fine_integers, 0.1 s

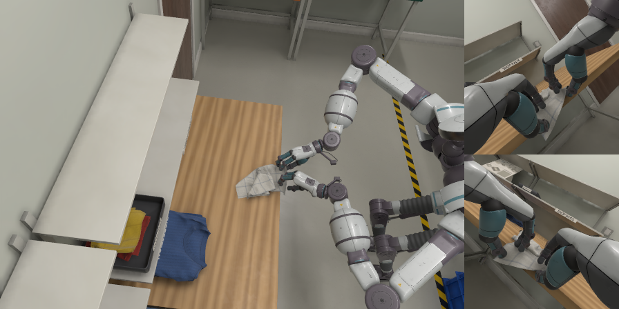R 747 -87 801, 51 19 -84, 79 29 54, 20, tips 22 43 152, 30 80 154, 6 87 155. L 734 7 796, 52 -19 -84, -79 28 -55, 28, tips 21 -34 153, 30 -82 154, 6 -82 154. Base. Camera 999 883 2194, 1 -59 -81, -99 -10 7
74680,-8662,80110,15665,22448,6661,1986,2190,4317,15207,2958,7995,15401,602,8690,15468,73446,732,79577,-15688,22338,-6692,2791,2114,-3396,15333,2996,-8210,15441,578,-8244,15445,0,0,0

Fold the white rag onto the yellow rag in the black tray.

74747,-8739,80232,15746,22565,6481,3149,2115,3240,15313,2993,8274,15447,600,8288,15455,73112,829,79536,-15769,22443,-6561,3444,2119,-3156,15333,2995,-8436,15443,578,-8436,15450,3,0,0
